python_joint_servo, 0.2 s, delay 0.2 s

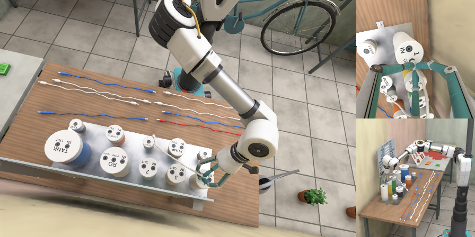R joints 103 15 -117 68 89 -79 111, 768 -167 209, 19 -30 -94, 49 -80 35, 7, tips 0 -10 200, 7 4 200, -11 6 200. Torso joints 369. Base. Camera 808 -358 909, -36 17 -92, 13 98 13
arm.servo_j([1.795, 0.258, -2.039, 1.180, 1.560, -1.379, 1.937])
arm.gripper.move(0.007)
arm.move_thumb(0.000, -0.010, 0.200)
arm.move_index(0.007, 0.004, 0.200)
arm.move_middle(-0.011, 0.006, 0.200)
torso.move(0.369)
base.move(0.000, 0.000, 0.000)

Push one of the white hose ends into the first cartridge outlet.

arm.servo_j([1.779, 0.254, -2.042, 1.174, 1.552, -1.369, 1.942])
arm.gripper.move(0.000)
arm.move_thumb(0.000, -0.001, 0.197)
arm.move_index(-0.003, -0.002, 0.196)
arm.move_middle(0.001, 0.000, 0.196)
